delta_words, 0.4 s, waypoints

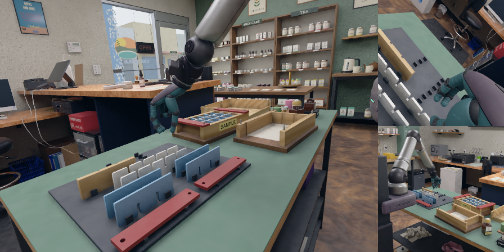R -80 161 597, 0 100 -1, -92 1 39, 23, tips 14 28 124, 24 66 125, 6 66 125, -10 41 66, -22 39 59. Base. Camera 291, -2 26 97, 100 8 0

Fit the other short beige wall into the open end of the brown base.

R left 138 down 8 near 87 tipaway 1 cw 18 open 1t500500500m500500500r500500500l500500500 B500500500
